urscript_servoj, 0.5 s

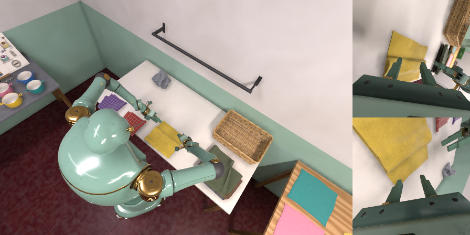R joints 84 37 -131 95 18 -1 134, 455 -106 107, 27 64 -71, 6 73 68, 47. L joints 85 38 -133 95 17 1 134, 452 116 106, 26 -65 -72, 7 -73 68, 47. Torso joints 428. Base. Camera -13 -366 1288, 43 29 -86, 64 -77 6
servoj([1.4657, 0.6434, -2.2921, 1.6576, 0.3176, -0.0095, 2.3314]) # right
rq_move(146) # right
servoj([1.4770, 0.6612, -2.3129, 1.6584, 0.3038, 0.0248, 2.3324]) # left
rq_move(145) # left
set_torso([0.428])
set_base([0.000, 0.000, 0.0000])

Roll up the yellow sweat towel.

servoj([1.5743, 0.5113, -2.4234, 1.6827, 0.2923, -0.1438, 2.2713]) # right
rq_move(128) # right
servoj([1.5836, 0.5319, -2.4406, 1.6853, 0.2743, -0.1100, 2.2720]) # left
rq_move(128) # left
set_base([0.000, 0.000, 0.0001])
